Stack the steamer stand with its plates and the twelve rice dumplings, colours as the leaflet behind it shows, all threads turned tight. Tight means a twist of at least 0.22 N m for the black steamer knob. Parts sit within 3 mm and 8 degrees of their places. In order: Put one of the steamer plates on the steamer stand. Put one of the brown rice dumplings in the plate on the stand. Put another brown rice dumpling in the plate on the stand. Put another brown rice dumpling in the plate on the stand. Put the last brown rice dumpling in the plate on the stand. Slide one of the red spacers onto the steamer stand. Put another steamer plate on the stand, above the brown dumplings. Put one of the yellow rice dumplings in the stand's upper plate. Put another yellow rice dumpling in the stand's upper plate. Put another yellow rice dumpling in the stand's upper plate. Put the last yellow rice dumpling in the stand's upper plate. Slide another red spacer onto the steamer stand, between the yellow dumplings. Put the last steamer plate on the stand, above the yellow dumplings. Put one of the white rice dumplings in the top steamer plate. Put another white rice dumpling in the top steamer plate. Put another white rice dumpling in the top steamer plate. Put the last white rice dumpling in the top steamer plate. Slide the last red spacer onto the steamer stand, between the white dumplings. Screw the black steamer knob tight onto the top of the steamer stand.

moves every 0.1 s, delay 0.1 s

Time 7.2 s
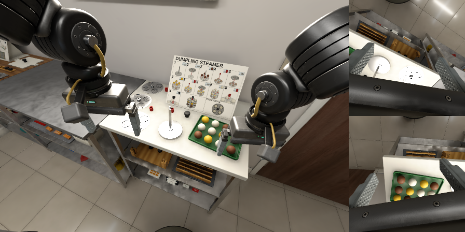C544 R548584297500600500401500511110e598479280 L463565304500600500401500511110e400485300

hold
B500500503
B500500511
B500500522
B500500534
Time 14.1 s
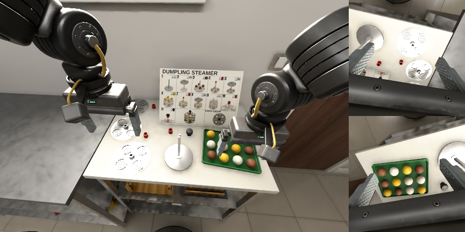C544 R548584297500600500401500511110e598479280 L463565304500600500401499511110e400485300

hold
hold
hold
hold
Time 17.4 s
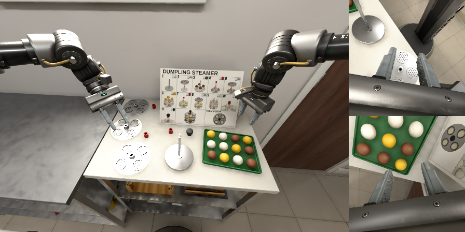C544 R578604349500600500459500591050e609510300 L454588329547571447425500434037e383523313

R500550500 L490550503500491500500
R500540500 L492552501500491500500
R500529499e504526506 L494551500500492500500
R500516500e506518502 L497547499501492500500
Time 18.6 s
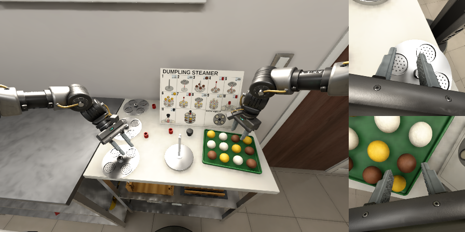C544 R578628349500600500459500591050e610528305 L451627329557571458441499419037e375547312

L499490500501500499500
L498482499
L491482497
R500500499 L482490495
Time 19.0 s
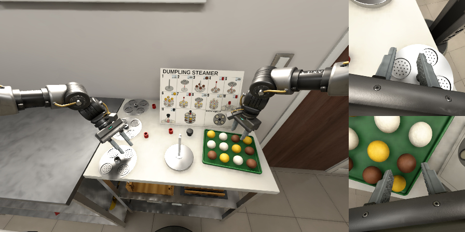C544 R578628349500600500459500591050e610528305 L451624329557571459441501419037e374546311

L471500493
L466508492
L472514491
L483516492
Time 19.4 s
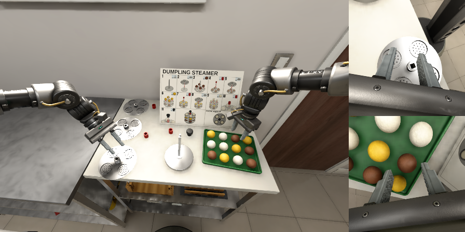C544 R578628349500600500459500591050e610528305 L441623326557571459441501419037e369544306

L493511495
hold
L500501500
hold
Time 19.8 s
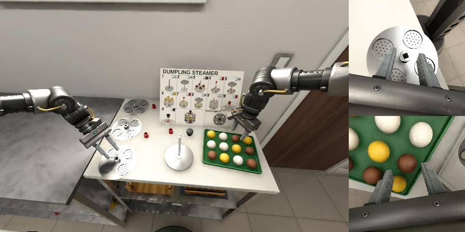C544 R578628349500600500459500591050e610528305 L437627324557571459441501419037e367546304

hold
L502511497
L505521494499500500500e505507505
L507525494e506511506
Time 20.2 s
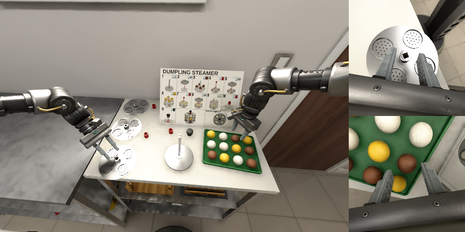C544 R578628349500600500459500591050e610528305 L437628324557571459441501419037e367547304

L507520496
L504512497
hold
L500500499
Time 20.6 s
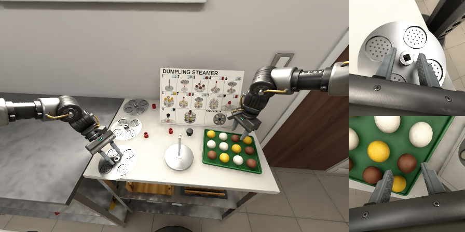C544 R578628349500600500459500591050e610528305 L439636322557570458441500419037e369550306

L500500499500500500463
L500500500
hold
hold
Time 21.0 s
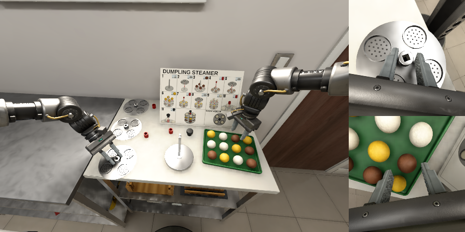C544 R578628349500600500459500591050e610528305 L439637322557570458441500419024e369551306

L500498500
L501488500
L503475500
L509462501
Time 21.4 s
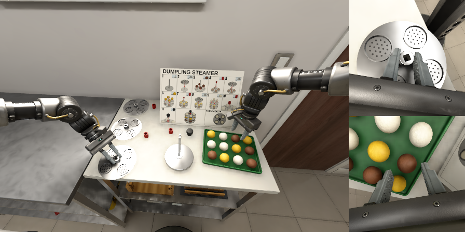C544 R578628349500600500459500591050e610528305 L439635322557570458441500419024e369550305

L517454501
L526452501
L533453502
L539457503
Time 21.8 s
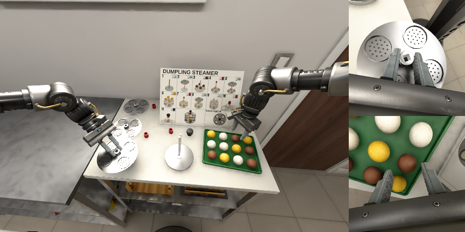C544 R578628349500600500459500591050e610528305 L445619322557571458441500419024e368543305

L544460503
L547464503e522484518
L548467503
L550469503
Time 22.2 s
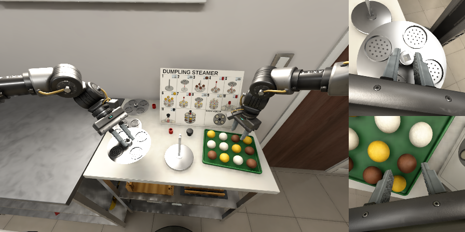C544 R578628349500600500459500591050e610528305 L461603323557571458441499419024e374537310

L551471503
L551474503
L553475504
L553479503500501500500
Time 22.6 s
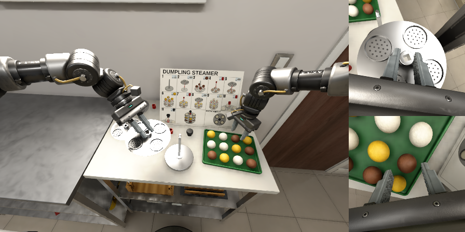C544 R578628349500600500459500591050e610528305 L481592324557571458441499419024e387533318

L552484503
L546495502
L537505502
L522513502e519505508
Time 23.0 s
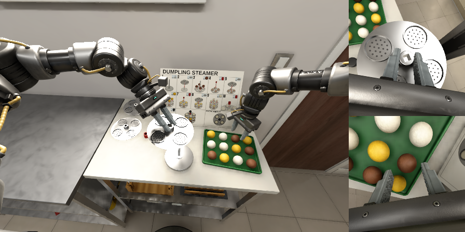C544 R578628349500600500459500591050e610528305 L501586325556571457440499420024e403530326

L510515501
L503511500
hold
hold
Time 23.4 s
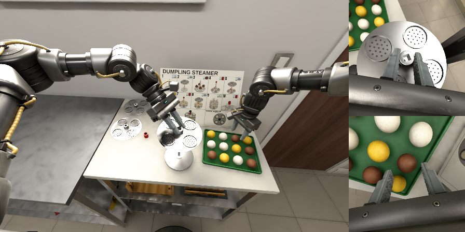C544 R578628349500600500459500591050e610528305 L508591325556571457440499420024e409532328

hold
hold
L499507500501500499500
L499516500
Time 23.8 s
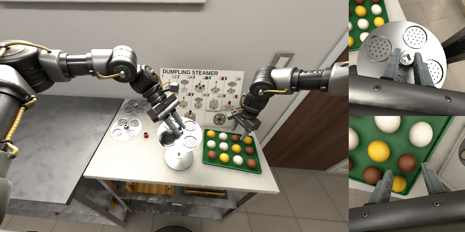C544 R578628349500600500459500591050e610528305 L508592325556571457440499420024e409532328

L499528500
L500535500
L500542500
L499544500
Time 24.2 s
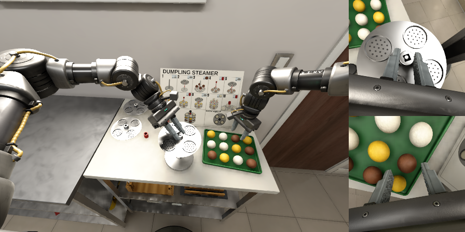C544 R578628349500600500459500591050e610528305 L508601325557570458440501420024e409539329

L499545500
R500501500 L499544500
R500510500 L499540500
R500519500 L499536500
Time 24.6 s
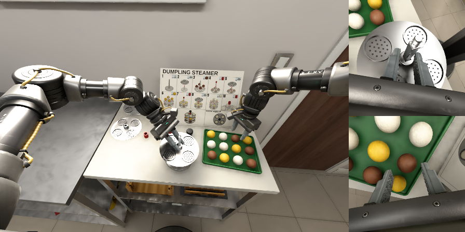C544 R578628349500600500459500591050e610528305 L508619325557570458440501420024e411549330

R500522499 L499527500
R500518500 L499518500
R500510499 L499508500
hold
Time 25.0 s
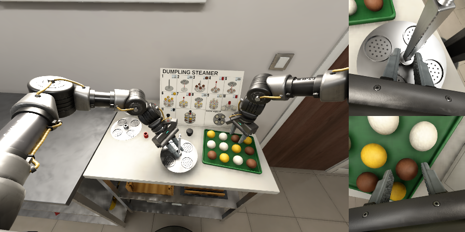C544 R578635348500600500459500591050e609533306 L508630325557570458440501420024e413556330

hold
R499500500
hold
R499500500501500500481 L499500500500500500514
hold
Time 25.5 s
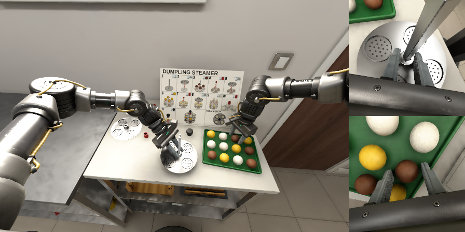C544 R578636349500600500459500591050e609534307 L508631325557571458440501420024e413557330

R500499500500500500500
hold
hold
hold
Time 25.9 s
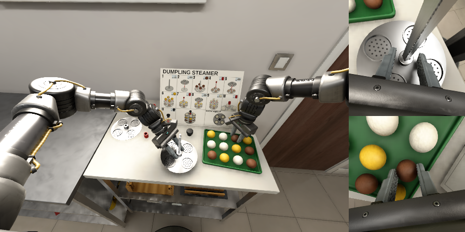C544 R578635349500600500459500591034e610533307 L508631326557571458440501420038e414557331

R500498499 L497496503
R498488498500501500500 L491488507500499501500
R491478494500502500500 L483478515500496502500
R479473488501503500500 L476471522501491504500
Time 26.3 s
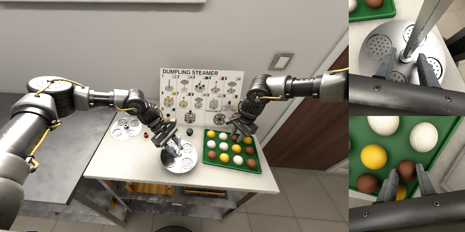C544 R578634348500600500460500592032e610532306 L506629327557571458440500420038e412555330

R467476481500504500500 L473470531502488505500
R457479476500506500500 L474473540503487505500
R453485473500506500500 L480484547503487505500
R452488473500506500500 L488496552502486505500
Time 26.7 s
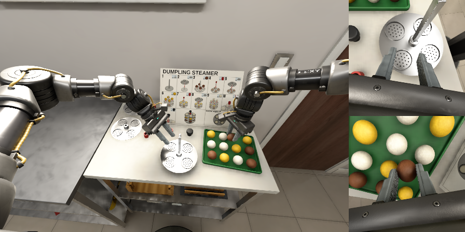C544 R566625342500600501465499594032e607526307 L497618339558575468452499412038e404546328

R452491472499506500500e473490509 L496508551502487505500
R451492472499506501500 L501518546502488505500
R450493471500505501500 L504524534502490505500
R450493472500505500500 L506525519501491504500
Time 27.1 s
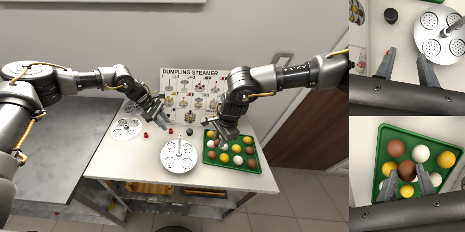C544 R547621331500600501473499596032e597523310 L494620358558579481469499405038e409545330

R449493472500506500500 L505519508501494503500
R448492473499506500500
R449491475499506500500 L500502501
R448490478500506500500
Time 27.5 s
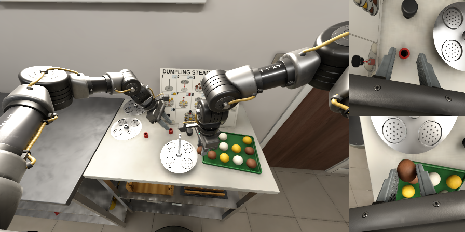C544 R527618321500600501481499598032e581521314 L496627363556582486477499403038e413549331

R450490483500505501500
R456489490500505501500
R464491498500504500500e466493496
R471496505500503500500
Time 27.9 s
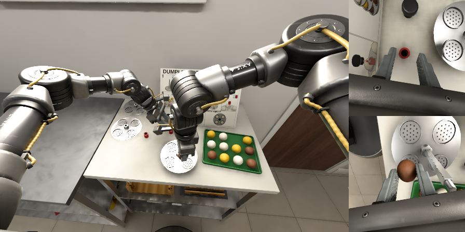C544 R507614314500600500488500599032e564520315 L496627364556582486477499403038e414549331

R479509509500503500500
R485524509500504501500
R490535506500504500500
R495539503500504500500
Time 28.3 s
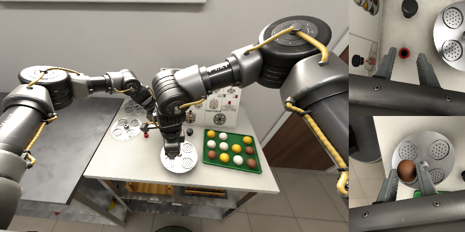C544 R498616317500600500493500600032e554522315 L496627364556582486477500403038e413549331

R497534501
R500525500501502501500
R501514500
hold
